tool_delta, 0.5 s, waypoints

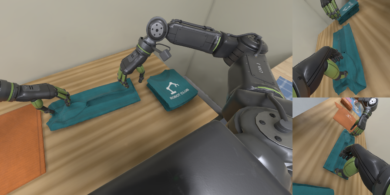R -55 372 340, 1 100 1, -92 1 -39, 46, tips 15 17 124, 21 77 126, 4 77 126, -13 77 122, -28 79 110. L -359 414 241, 0 100 0, -77 0 -63, 45, tips 15 -17 125, 21 -77 125, 4 -77 125, -12 -78 121, -28 -79 109. Base. Head -28 55. Camera 497, 0 82 57, 100 0 0

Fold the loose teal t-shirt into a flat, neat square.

R504502543500500500501t500500500i500500500m500500500l500500500 L496311501500500524501t500500500i500501500m500500500r500500500l500500500 B500500500
